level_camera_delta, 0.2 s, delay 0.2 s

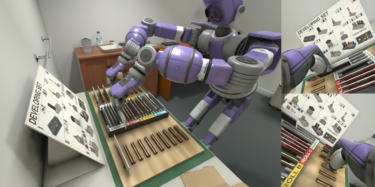R -137 396 705, 0 100 0, -91 0 -41, 3, tips 15 34 124, 16 60 125, 6 44 74, -10 41 66. L -83 354 472, -8 100 2, 86 5 51, 0, tips 15 -42 124, 16 -53 125, 7 -44 63, -10 -42 56. Base. Camera 1348, 0 52 85, 100 0 0

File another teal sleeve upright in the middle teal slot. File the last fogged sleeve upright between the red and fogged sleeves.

R442502526500496500499t500500500i500500500m500500500r500500500 L478500566501495505500t502488496i502512496m500500500r500500500 B500500500
